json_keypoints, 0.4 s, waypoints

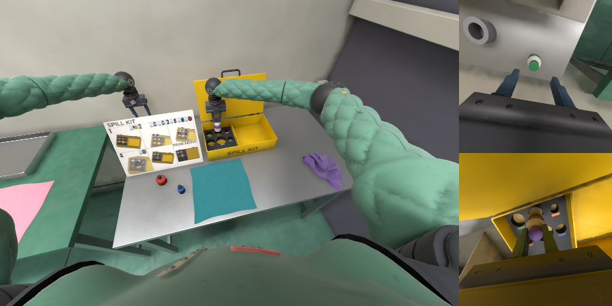R 869 7 140, 0 -1 -100, 5 -100 1, 26. L 940 453 153, 0 -1 -100, -15 99 -1, 64. Base. Head -5 52. Camera 144 -3 753, 61 -6 -79, -9 -100 0
{"right": {"points": [868.9, 7.3, 260.3, 867.8, 29.6, 140.2, 870.3, -16.3, 140.5]}, "left": {"points": [940.6, 453.5, 273.0, 934.2, 494.2, 152.8, 946.4, 411.3, 153.2]}, "base": [0.0, 0.0, 0.000], "head": [-0.090, 0.905]}

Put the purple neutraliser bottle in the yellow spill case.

{"right": {"points": [869.3, 7.3, 260.4, 868.3, 26.3, 140.3, 870.4, -13.1, 140.5]}, "left": {"points": [940.3, 452.4, 252.5, 934.5, 493.3, 132.3, 946.6, 410.4, 132.8]}, "base": [0.1, 0.0, 0.000]}
